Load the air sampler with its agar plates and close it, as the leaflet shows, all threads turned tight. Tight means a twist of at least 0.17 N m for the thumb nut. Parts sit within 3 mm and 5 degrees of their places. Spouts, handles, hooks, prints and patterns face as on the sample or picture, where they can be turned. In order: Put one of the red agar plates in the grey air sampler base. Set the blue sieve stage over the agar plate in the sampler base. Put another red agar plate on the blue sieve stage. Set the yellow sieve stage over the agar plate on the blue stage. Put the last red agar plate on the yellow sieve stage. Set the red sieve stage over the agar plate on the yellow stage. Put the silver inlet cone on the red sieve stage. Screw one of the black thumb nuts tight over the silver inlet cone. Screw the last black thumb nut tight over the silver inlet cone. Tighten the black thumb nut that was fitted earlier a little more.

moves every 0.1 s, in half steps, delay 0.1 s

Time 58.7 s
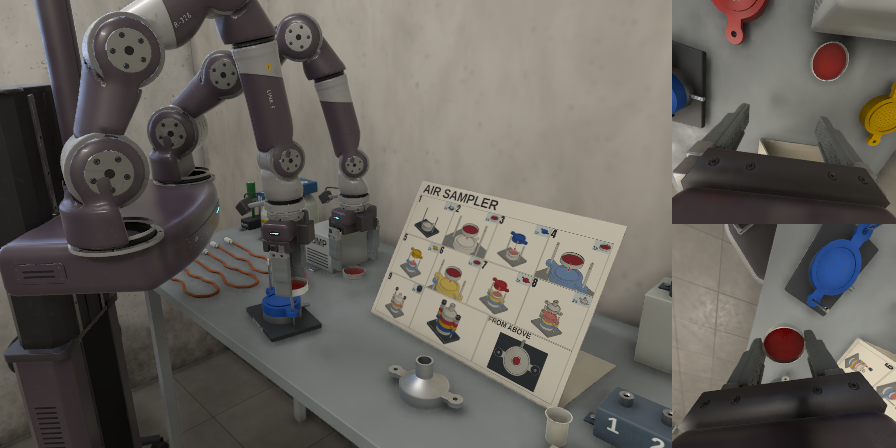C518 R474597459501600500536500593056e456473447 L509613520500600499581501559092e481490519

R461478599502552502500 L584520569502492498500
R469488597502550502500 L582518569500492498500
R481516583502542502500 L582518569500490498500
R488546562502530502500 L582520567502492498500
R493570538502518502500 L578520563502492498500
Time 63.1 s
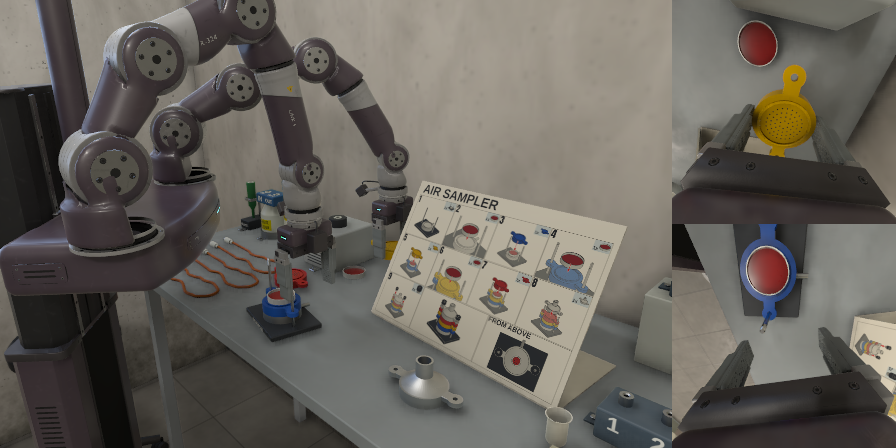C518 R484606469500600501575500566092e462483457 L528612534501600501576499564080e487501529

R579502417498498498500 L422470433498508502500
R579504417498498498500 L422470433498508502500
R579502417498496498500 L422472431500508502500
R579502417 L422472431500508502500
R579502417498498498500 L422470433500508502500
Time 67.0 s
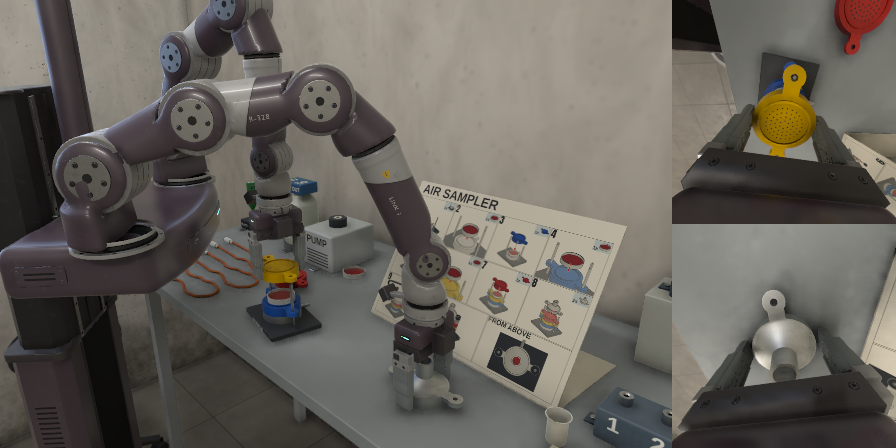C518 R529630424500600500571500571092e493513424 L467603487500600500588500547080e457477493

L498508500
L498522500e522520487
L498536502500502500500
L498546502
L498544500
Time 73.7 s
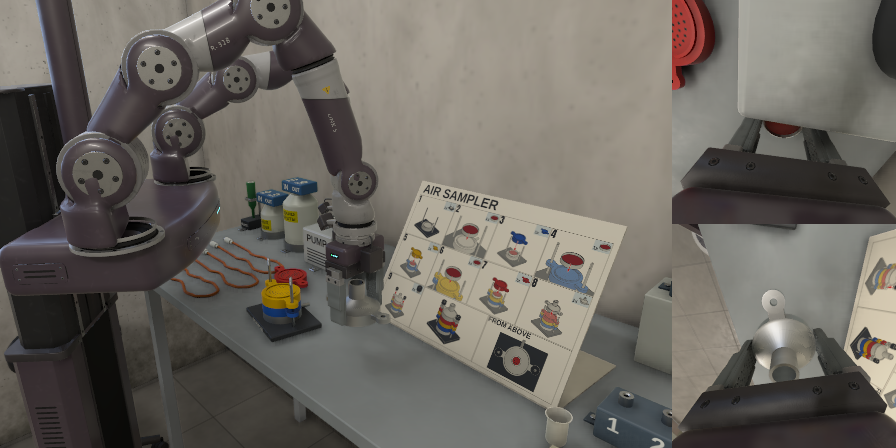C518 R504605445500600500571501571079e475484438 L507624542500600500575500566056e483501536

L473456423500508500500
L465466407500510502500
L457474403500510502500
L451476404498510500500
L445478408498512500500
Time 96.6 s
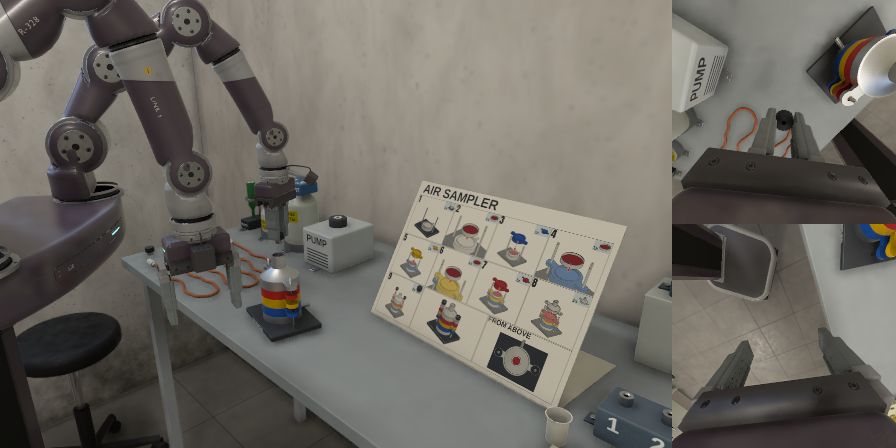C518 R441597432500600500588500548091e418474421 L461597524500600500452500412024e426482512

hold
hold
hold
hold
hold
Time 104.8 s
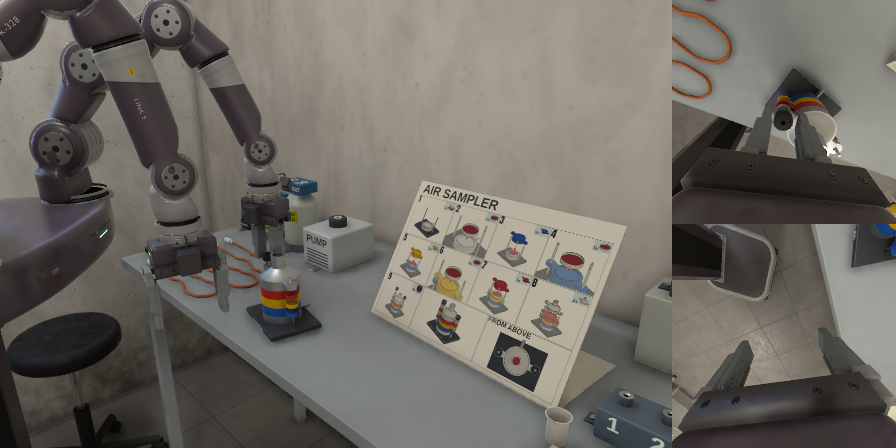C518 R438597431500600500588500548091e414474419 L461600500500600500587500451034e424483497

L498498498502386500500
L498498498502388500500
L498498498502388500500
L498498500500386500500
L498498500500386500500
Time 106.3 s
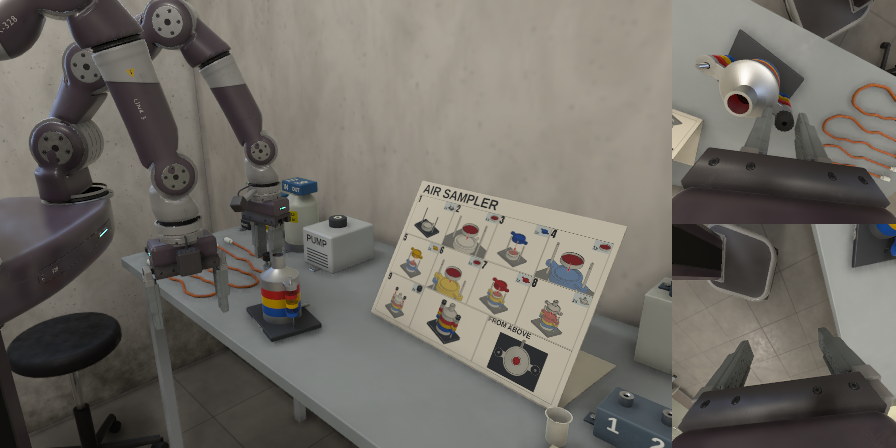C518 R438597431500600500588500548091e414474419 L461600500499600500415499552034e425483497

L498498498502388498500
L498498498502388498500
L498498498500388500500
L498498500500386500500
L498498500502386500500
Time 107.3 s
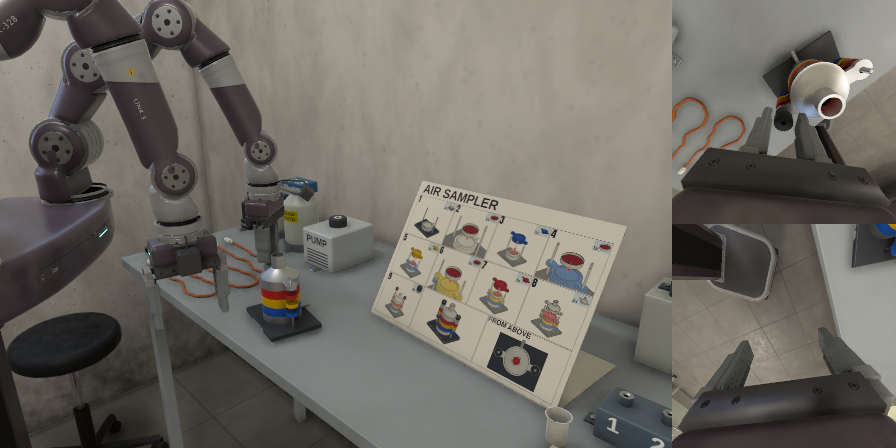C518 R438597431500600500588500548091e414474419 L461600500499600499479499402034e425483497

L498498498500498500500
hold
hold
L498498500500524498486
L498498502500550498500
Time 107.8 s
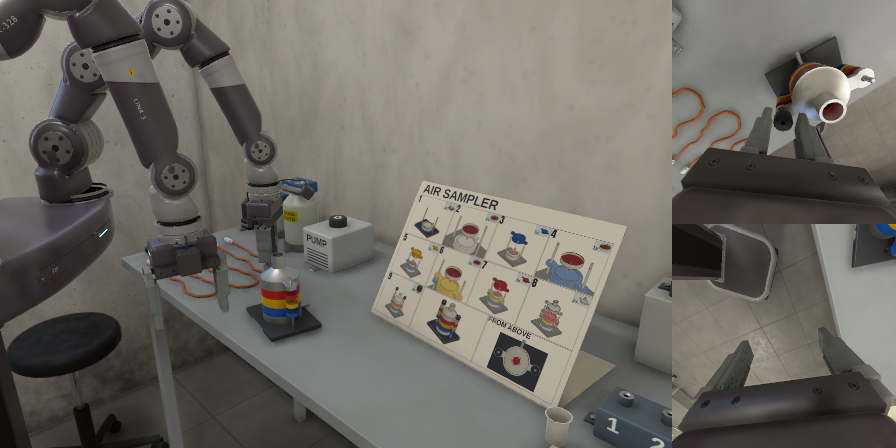C518 R438597431500600500588500548091e414474419 L461600500499600500484500401034e425483497

L498498500500580500500
L498498500500600500500
L498498500498610500495
L498498500498612500500
L498498500498614500500
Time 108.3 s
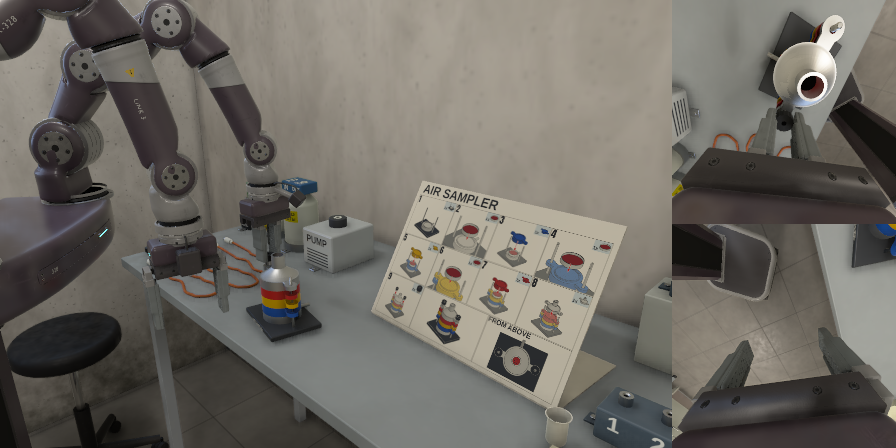C518 R438597431500600500588500548091e414474419 L461600500500600500422500438024e425483497

L498498500498614500500
L498498500498614500500
L498498502498614500500
L498498502498614500500
L498498500498612500500
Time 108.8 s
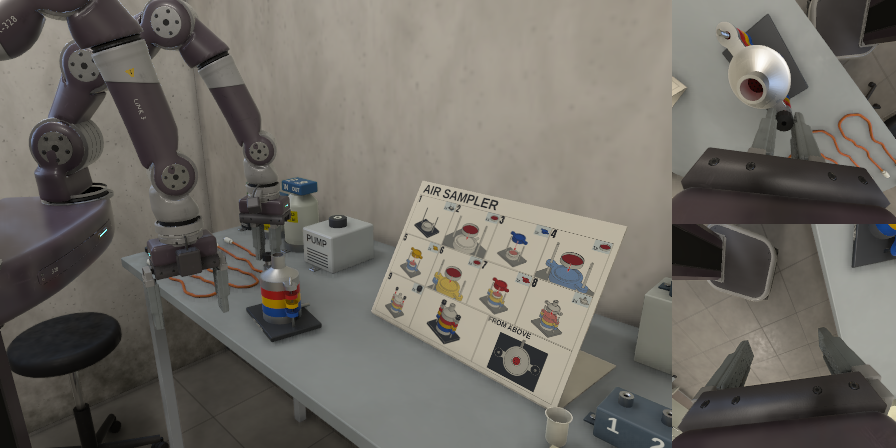C518 R438597431500600500588500548091e414474419 L460600500500600500407500536024e424483497

L498498500498612500500
L498498500498614500500
L500498500498614500500
L500498500498612500500
L500498500498612500500
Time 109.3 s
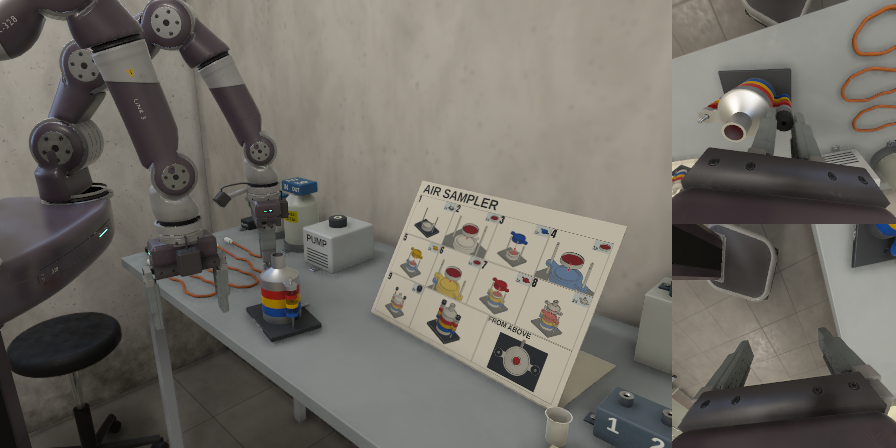C518 R438597431500600500588500548091e414474419 L460600500499600500484500599024e424483497

L500498500498614498500
L500498500498614498500
L498498500498612500500
L498498500498612500500
L498498500498614500500
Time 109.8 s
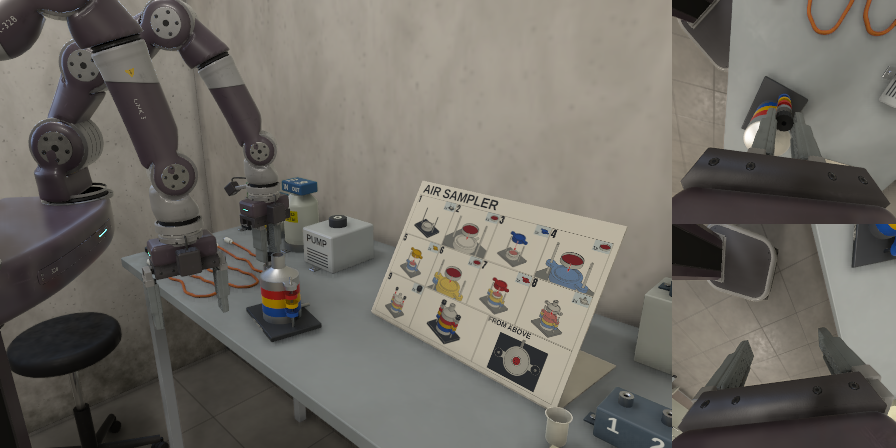C518 R438597431500600500588500548091e414474419 L460600500499600500576500565024e424483497

L498498500498614500500
L498498500498614500500
L498498500498614500500
L498498500498612500500
L498498500498612500500
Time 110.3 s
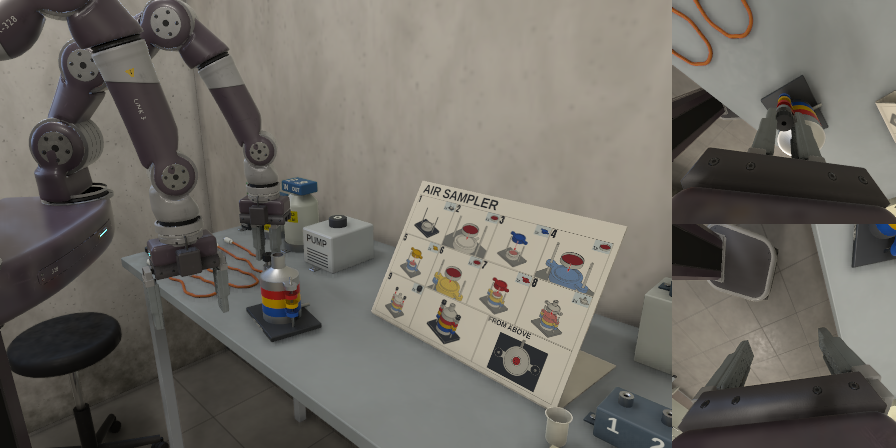C518 R438597431500600500588500548091e414474419 L461600500500600500594500467024e424483497

L498498500498610500500
L498498500498590500500
L498498500498566500500
L498498500498536500500
hold
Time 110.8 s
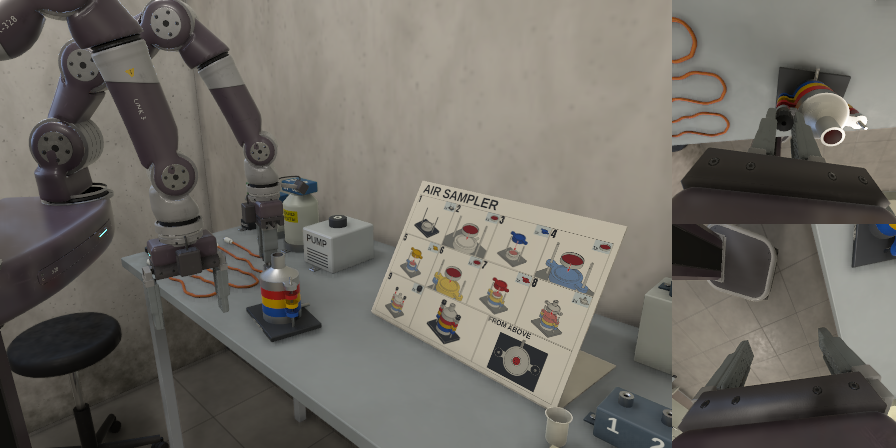C518 R438597431500600500588500548091e414474419 L461600500499600500536500407024e424484497

hold
hold
L498498500500476498510
L498498500500450498500
L498498500500420500500
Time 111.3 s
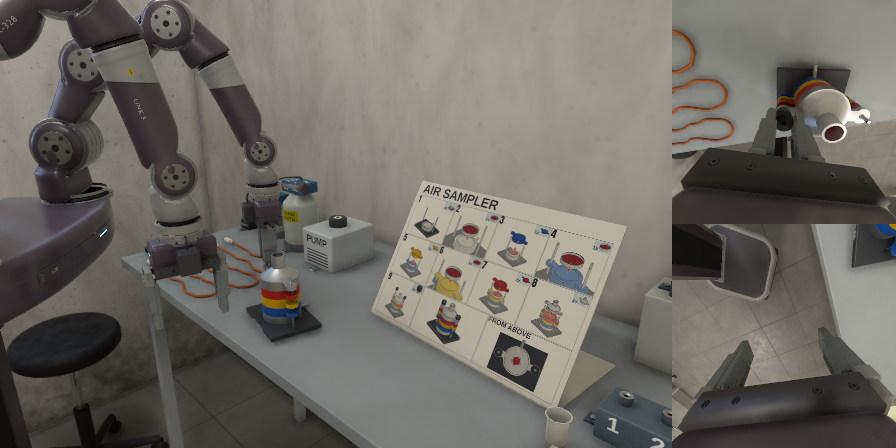C518 R438597431500600500588500548091e414474419 L461600500500600500536500407034e424483497

L498498500500398500500
L498498498502388500500
L498498498502388500500
L498498498502388500500
L498500500502388500500
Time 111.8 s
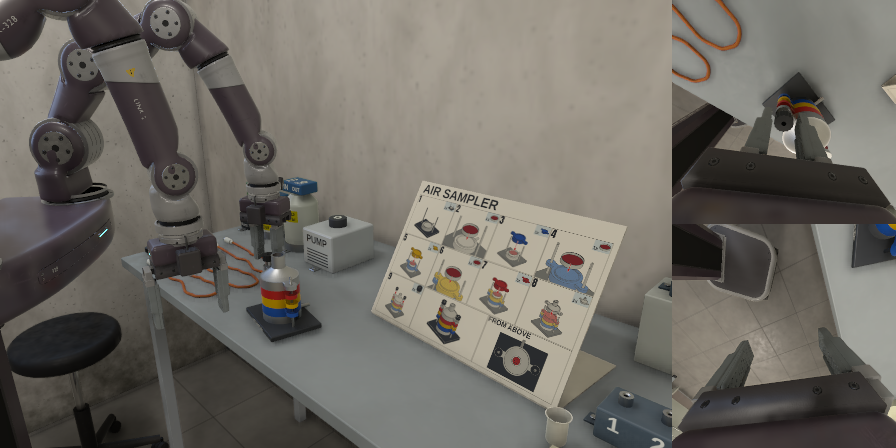C518 R438597431500600500588500548091e414474419 L461600500500600500595500470034e424483497

L498500500502388500500
L498498500502386500500
Re498500500 L498498498500386500500e508496500
L498498498500386500500
L498498498502388500500
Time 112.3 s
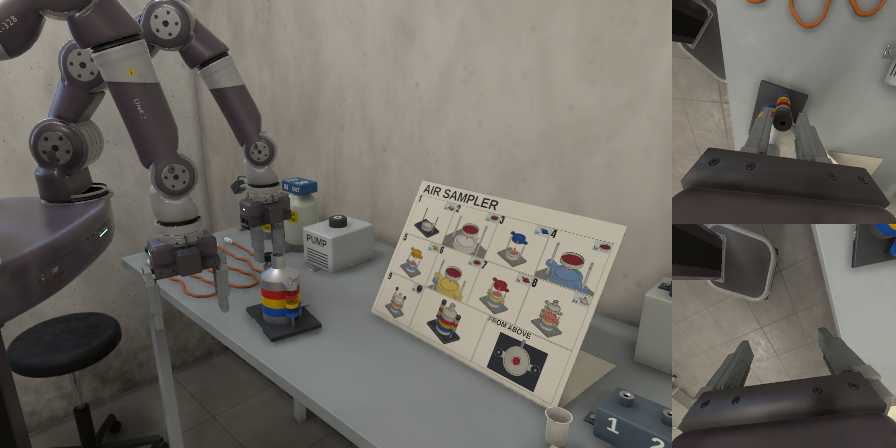C518 R438597431500600500588500548091e414474419 L461600500499600501575500566034e425483497

L498498500502388500500
L498498500502386500500
L498498498502386500500
L498498498500388500500
L498498498500388500500
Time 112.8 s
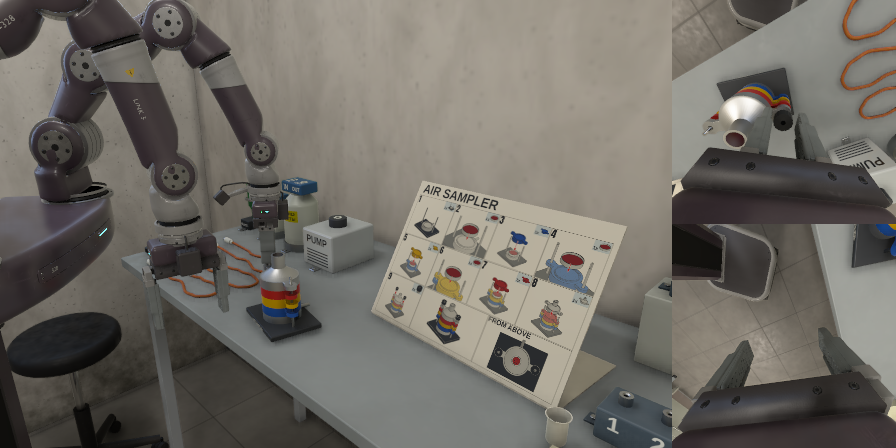C518 R438597431500600500588500548091e414474419 L461600500498600501481499598034e425483497

L498498500502386500500
L498498500502386500500
L498498498502388500500
L498498498502388500500
L498498498502388500500
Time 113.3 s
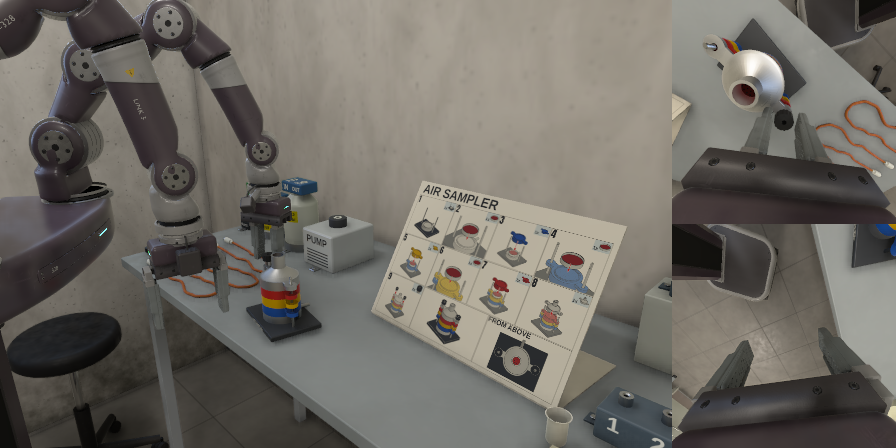C518 R438597431500600500588500548091e414474419 L461600500498600500406498534034e425483497

L498498500502386498500
L498498500502386498500
L498498498502386500500
L498498498502388500500
L498498498502392500500
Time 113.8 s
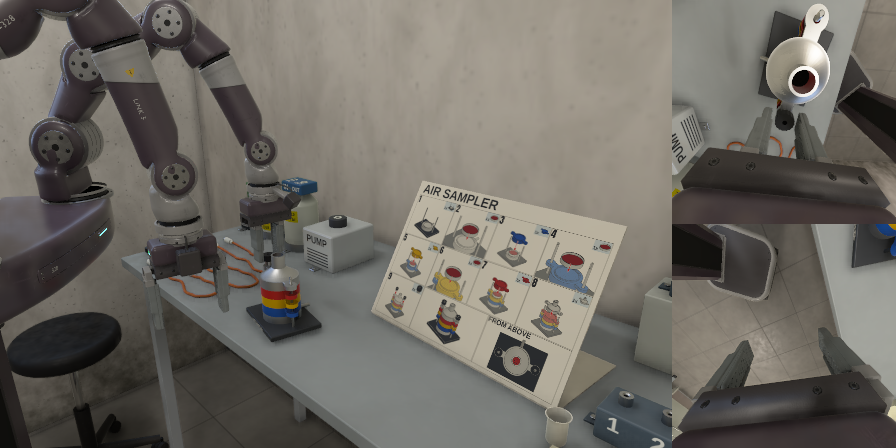C518 R438597431500600500588500548091e414474419 L461600500499600500423499436034e425483498

L498498498500410500500
L498498500500434500500
L498498500500464500500
hold
hold
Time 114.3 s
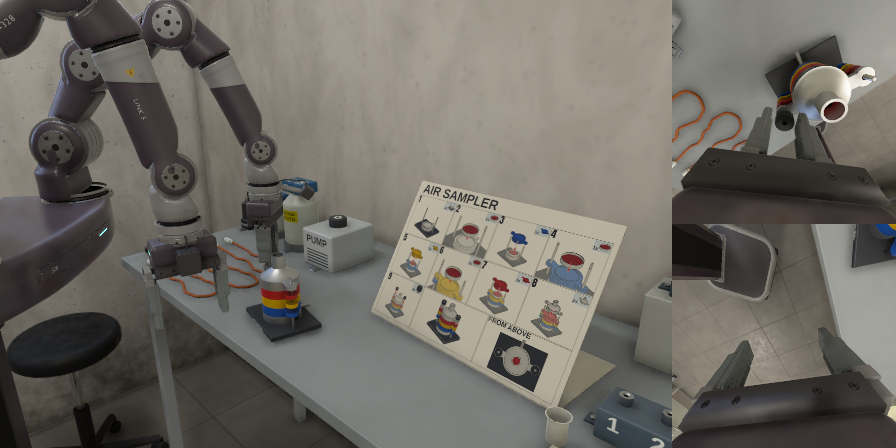C518 R438597431500600500588500548091e414474419 L461600500499600499484499401034e425483498

L498500498502524500486
L498500498500550498500
L498498500500580498500
L498498500500600498500
L498498500500610500500
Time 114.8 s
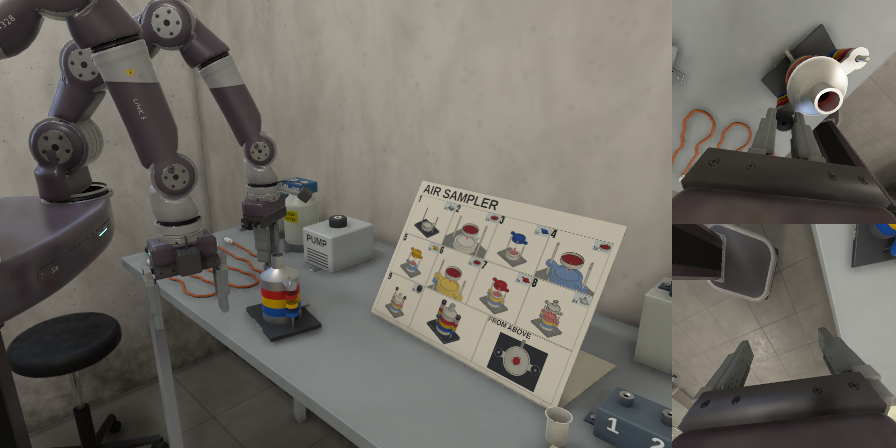C518 R438597431500600500588500548091e414474419 L461600500500600500453500412024e425483497

L498498500498614500495
L498498500498614498500
L498498500498612498500
L498498500498612498500
L500498500500614498500
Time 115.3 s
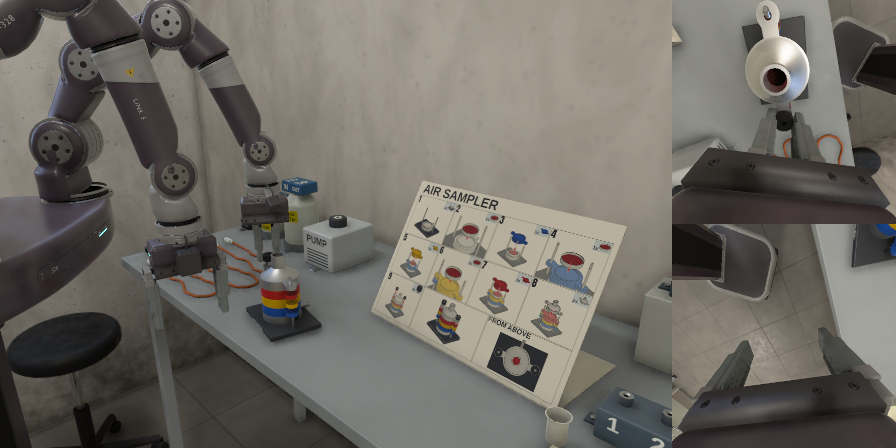C518 R438597431500600500588500548091e414474419 L461600500500600499400500495024e424483498

L500498500500614498500
L500498500500614498500
L500498500498612498500
L500498500498612498500
L500498500498614498500
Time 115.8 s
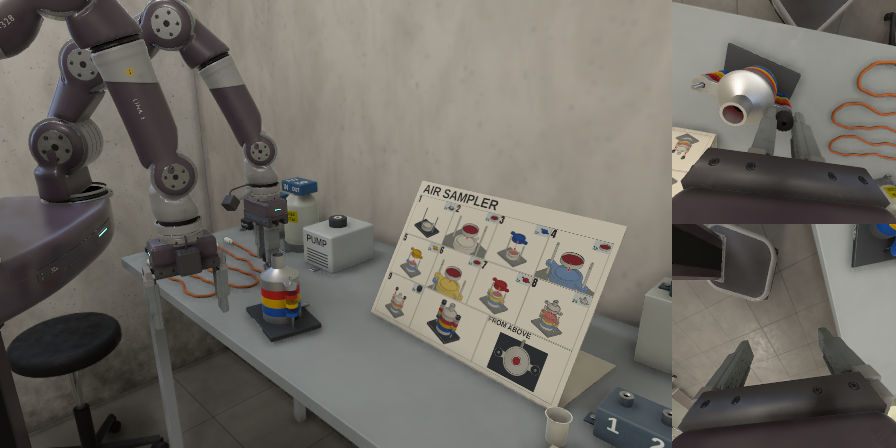C518 R438597431500600500588500548091e414474419 L460600500499600499445500583024e424484498

L500498500498614496500
L500498500498612496500
L500498500498612498500
L500498498498614498500
L500498498498614498500
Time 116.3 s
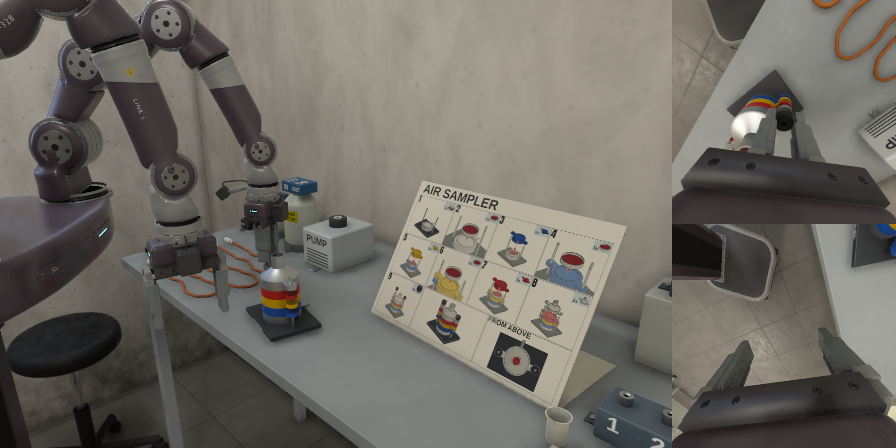C518 R438597431500600500588500548091e414474419 L460600500499600499543501590024e424484498

L500498498498612498500
L498498498498612498500
L498498498498614498500
L498498498498614500500
L498498498498612500500
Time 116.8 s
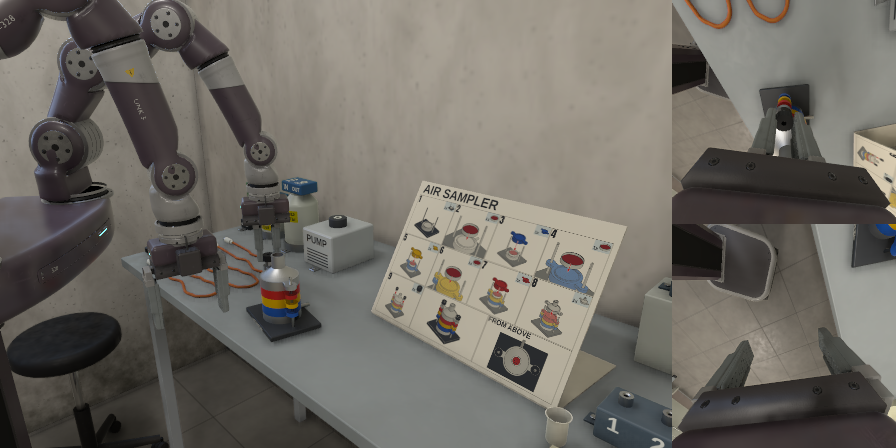C518 R438597431500600500588500548091e414474419 L460600500499600499600501508024e424484497

L498498498498612500500
L498498500498614498500
L498498500498610498500
L498498500498590498500
L498498498498566498500
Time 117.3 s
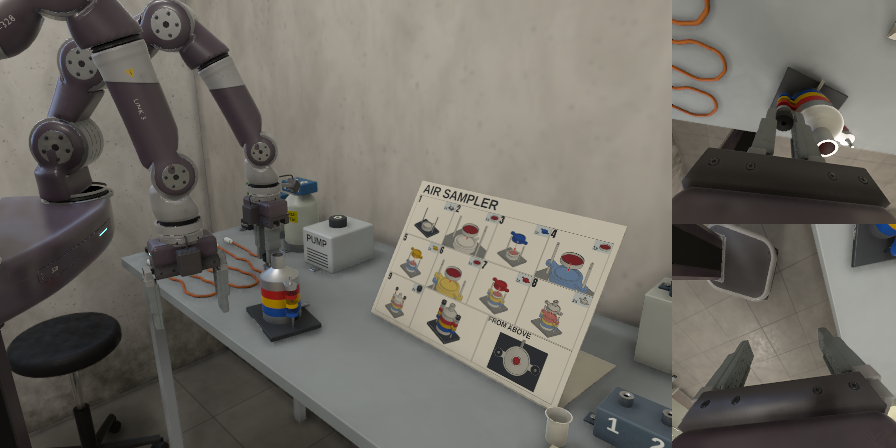C518 R438597431500600500588500548091e414474419 L461600500499600500559500419024e424484497

L498498498498536500500
hold
hold
L498498500500476498510
L498498500500450498500
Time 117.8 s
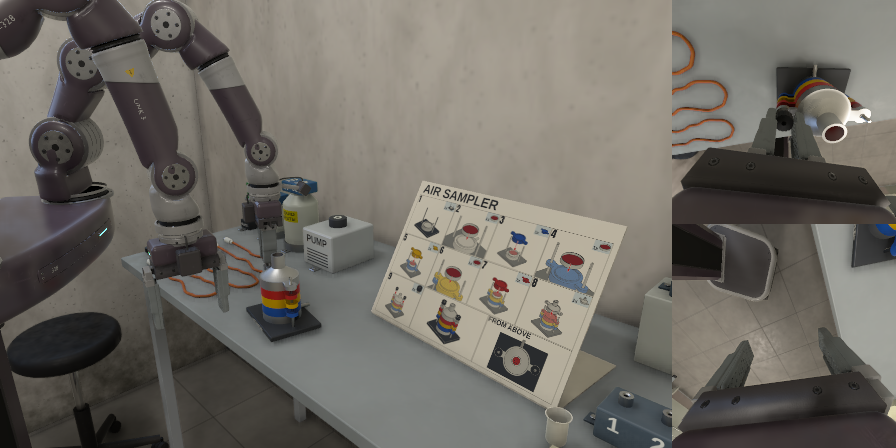C518 R438597431500600500588500548091e414474419 L461600500499600500531500405024e424484497

L498498498500422500500
L498498498500400502500
L498498500502390500500
L498498500502386500500
L498498498502386500500
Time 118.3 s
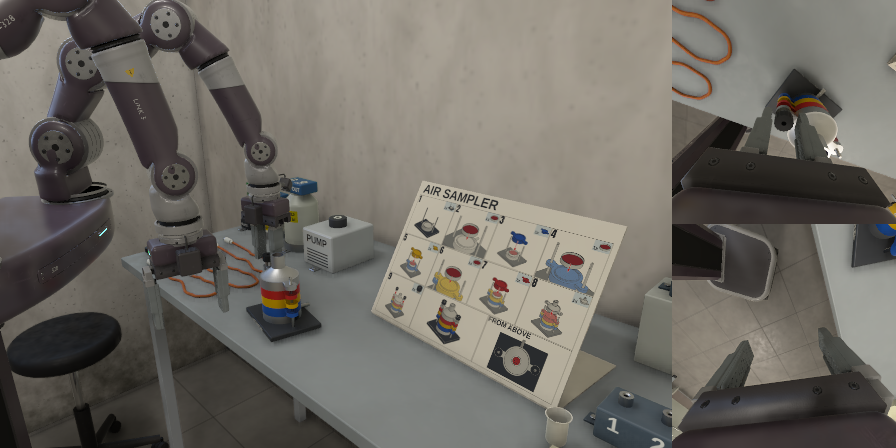C518 R438597431500600500588500548091e414474419 L461600500500600500587500451034e424484497

L498498498502388502500
L498498498502388502500
L498498500502386500500
L498498500502386500500
L498498500502388500500
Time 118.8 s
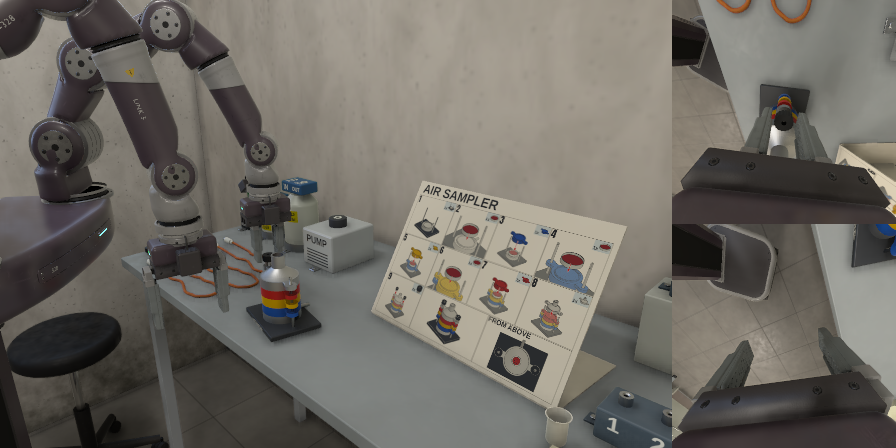C518 R438597431500600500588500548091e414474419 L461600500499600500587501550034e424484497

L498498498502388500500
L498498498502388500500
L498498500502386500500
L498498500502386500500
L498498498502388500500
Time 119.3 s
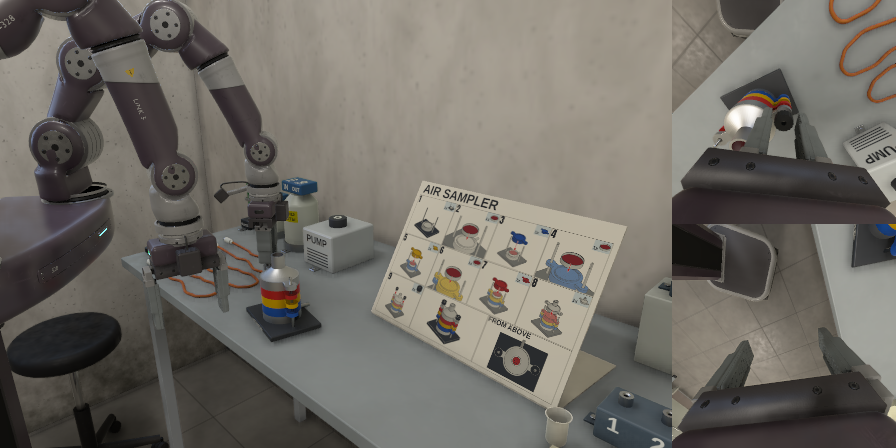C518 R438597431500600500588500548091e414474419 L460600500499600501501499600034e424484497

L498498498502388500500
L498498498502386500500
L498500500500386500500
L498500500500388500500
L498498498502388500500
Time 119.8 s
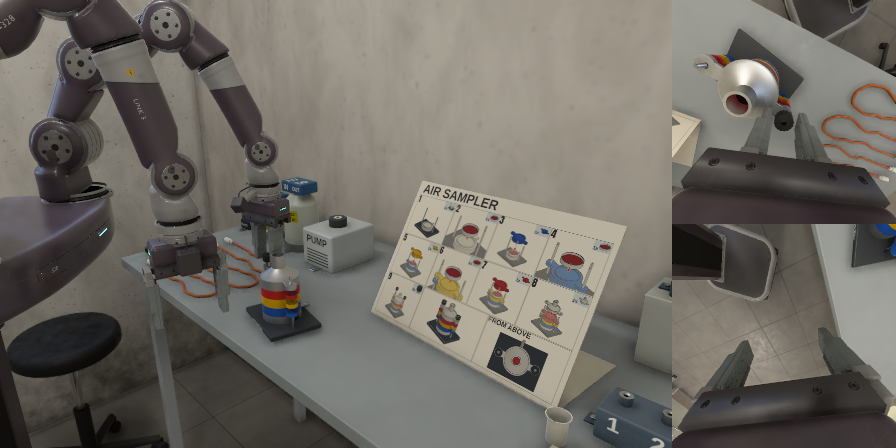C518 R438597431500600500588500548091e414474419 L460600500498600500415499552034e424484497

L498498498502388500500
L498498498502386500500
L498498500502386500500
L500498500502388500500
L500498498502388500500
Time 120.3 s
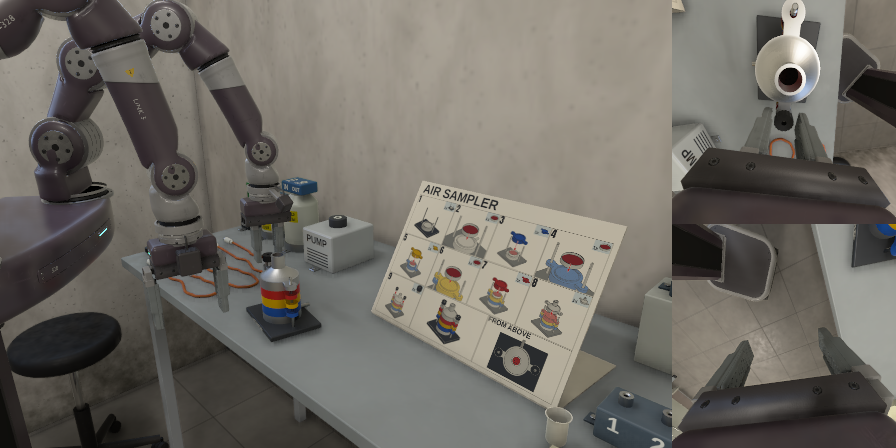C518 R438597431500600500588500548091e414474419 L460600500499600499412498453034e424484498

L498498498502392500500
Re498500500 L498498498502410500500e506496500
L498498500502434500500
L498498500500464500500
L498498498500488500500
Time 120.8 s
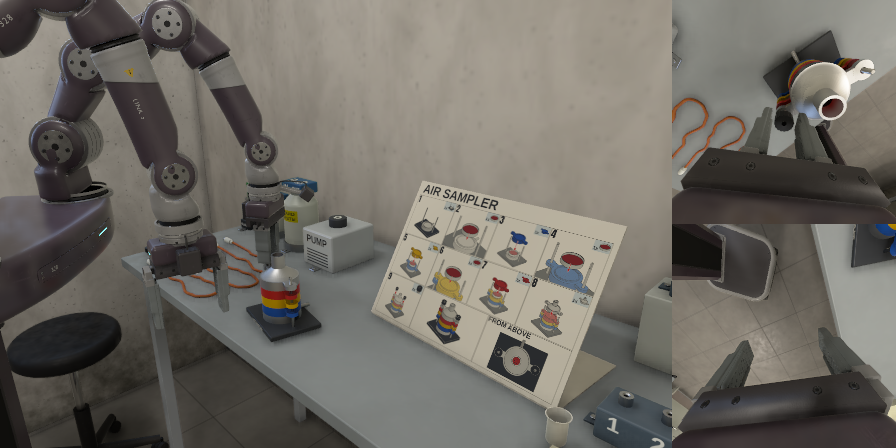C518 R438597431500600500588500548091e414474419 L461600500499600499478499402034e425484498

hold
hold
L498498500500524500486
L498498500500550500500
L498498500500578498500
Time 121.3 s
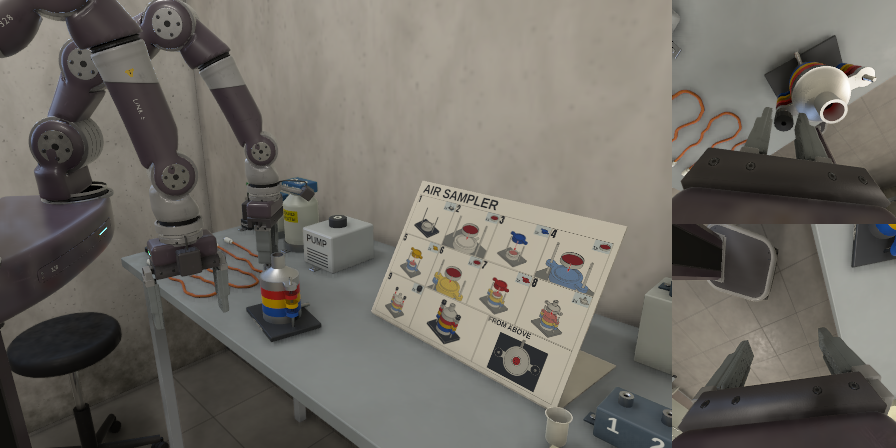C518 R438597431500600500588500548091e414474419 L461600500499600499478499403024e425484498

L498498500498600498500
L498498500498612498495
L498498500498614500500
L498498500498612500500
L498498500498612498500
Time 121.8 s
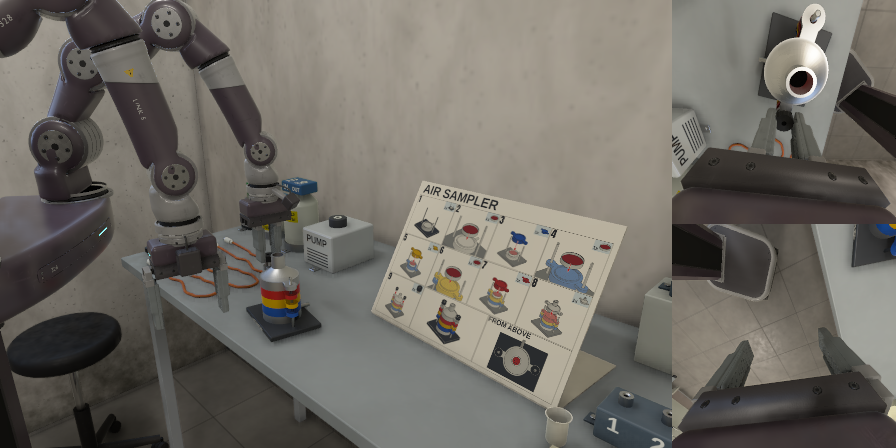C518 R438597431500600500588500548091e414474419 L461600500499600499411499455024e425484497

L498498500498614498500
L498498500500614498500
L498498500500614498500
L500498500500612498500
L500498500500612498500
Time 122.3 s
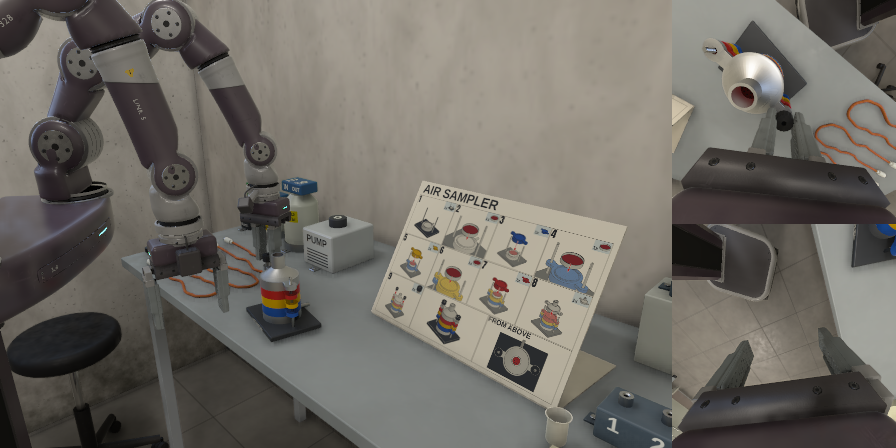C518 R438597431500600500588500548091e414474419 L460600500500600499416500554024e424484498

L500498500498614498500
L500498500498614498500
L500498500498612498500
L500498500500612498500
L500498500500612498500
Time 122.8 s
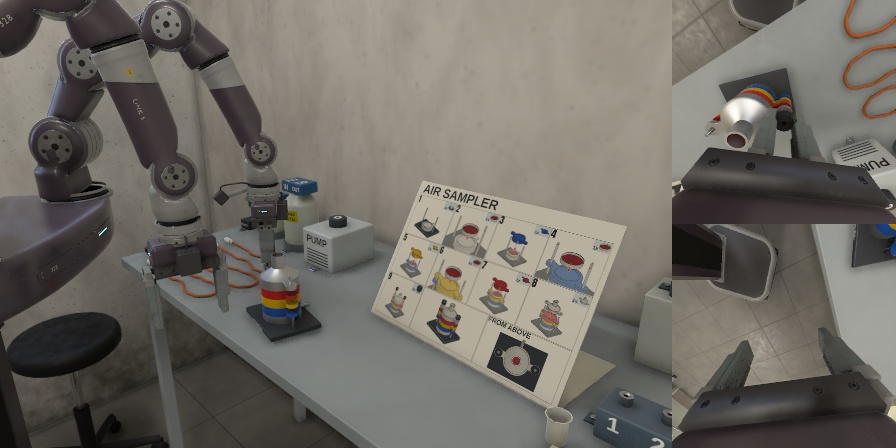C518 R438597431500600500588500548091e414475419 L460600500499600499504501600024e424484498

L500498500498614498500
L500498500498614498500
L498498498498614498500
L498498498498612498500
L498498498498612498500
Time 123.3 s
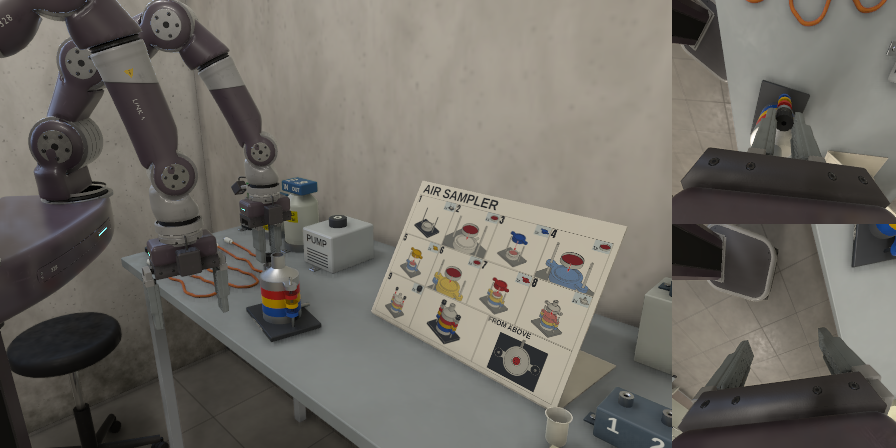C518 R438597431500600500588500548091e414475419 L460600500499600500588501548024e424484497

L498498498498612498500
L498498498498614500500
L498498500498614500500
L498498500498614498500
L498498500498608498500
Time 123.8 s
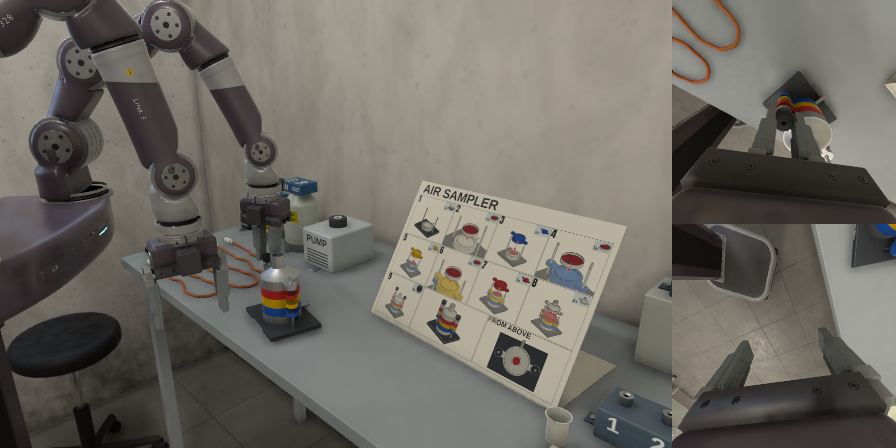C518 R438597431500600500588500548091e414474419 L461600500499600499586501449024e424484497

L498498500498590498500
L498498498498566498500
L498498498498536498500
hold
hold
